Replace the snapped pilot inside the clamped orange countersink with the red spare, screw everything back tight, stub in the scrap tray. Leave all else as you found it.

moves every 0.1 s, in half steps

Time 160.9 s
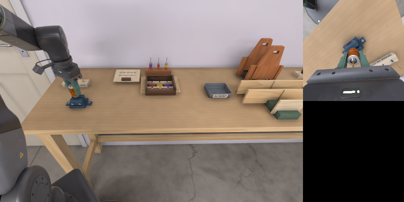C542 R421611382500600500421500561034e423490313

R501500496500616502500
R501500496500616502500
R501500496500618500500
R501500496500618500500
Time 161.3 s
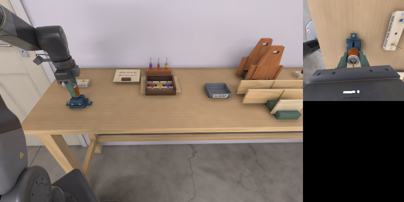C542 R421611382500600500498500600034e423490313

R499500496500616500500
R500500498500616500500
R500500498502612500500
R500500498502598500500
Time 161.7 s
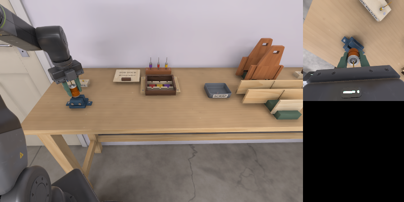C542 R421611382500600500568500573034e423490313

R500500498500578500510
R500500498500544500500
hold
hold
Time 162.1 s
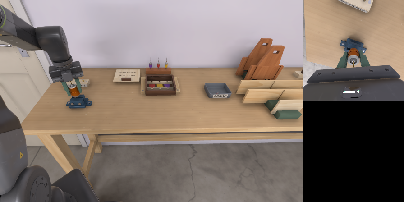C542 R421611382500600500590500543044e423490313

hold
hold
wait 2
R498498498500478500500
R498498498500452500500
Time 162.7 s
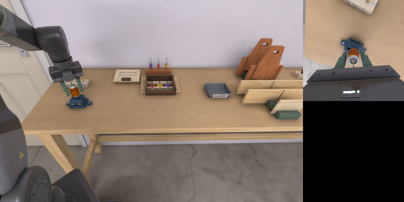C542 R421611382500600500587500550044e423490313

R500498498502422500500
R500498498502396500500
R500498498500386500500
R500498498500384500500
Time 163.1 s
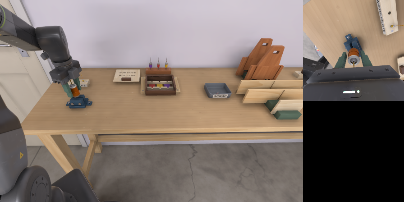C542 R421611382500600500521500598044e423490313

R500498498500384500500
R500498498500388500500
R500500500500410500500
R500500498500440500460
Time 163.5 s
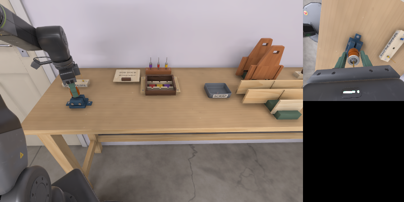C542 R421611382500600500449500586044e423490313

R500498498500468500460
R500498498500490500460
hold
hold
hold
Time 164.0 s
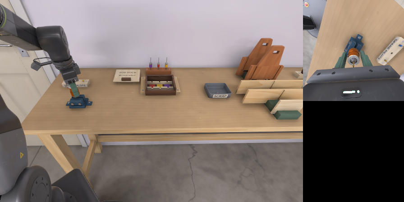C542 R421611382500600500442500581044e423490313

hold
hold
R499500496500500500490
R499500496500500500490
R501500496500500500490
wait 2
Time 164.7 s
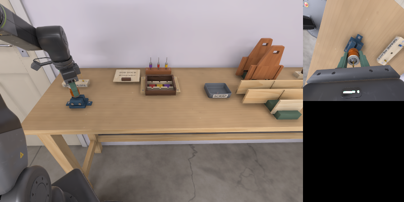C542 R421611382500600500442500581034e423490313

hold
hold
R499500496500522500500
R499500496500550500500
R499500496500580500500
